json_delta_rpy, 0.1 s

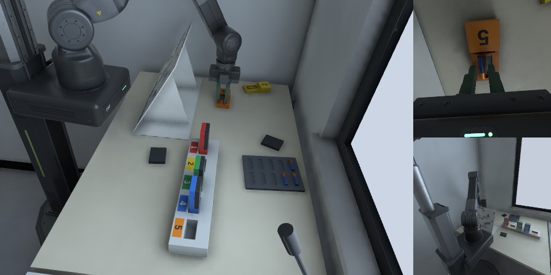R 496 216 35, 0 0 -100, 100 9 0, 20. Base. Camera 593 -806 675, -11 76 -64, 98 19 5

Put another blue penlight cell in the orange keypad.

{"arm": {"position": {"x": 4.7, "y": -6.7, "z": 8.5}}}
